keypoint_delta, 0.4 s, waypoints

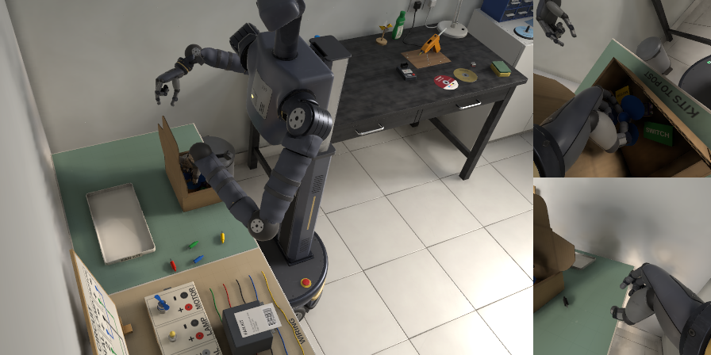R -289 1225 1570, -6 81 -58, -86 -34 -39, 24, tips 15 20 124, 15 74 125, 6 43 74, -10 40 66, -22 39 60. L -160 1326 1268, -11 99 -12, 30 -9 -95, 9, tips 17 -29 107, 18 -62 108, 7 -44 64, -10 -42 58, -22 -41 52. Base. Camera 1366, 6 71 70, 100 -8 0

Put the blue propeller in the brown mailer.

R500500500500500500500500500t500500500i500499500m500500500r500500500l500500500 L500512500499501504501500495t500500499i500500500m500500500r500500500l500500500 B500500500
